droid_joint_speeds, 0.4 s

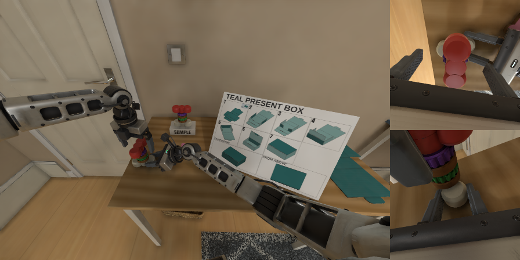R joints 31 8 -44 76 -116 42 -43, 513 100 16, 34 82 -47, 92 -39 -1, 41. L joints 93 27 -102 79 -86 80 25, 517 131 107, 0 0 -100, -44 -90 0, 110. Torso joints 382. Base. Camera 123 -17 485, 75 -16 -64, -20 -98 0

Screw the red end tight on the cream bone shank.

[0.00, 0.00, 0.00, 0.00, 0.00, 0.00, 0.00, 0.72, 0.00, -0.01, 0.00, 0.00, 0.00, 0.01, 0.02, 0.36, -0.001, 0.000, 0.000, 0.000]
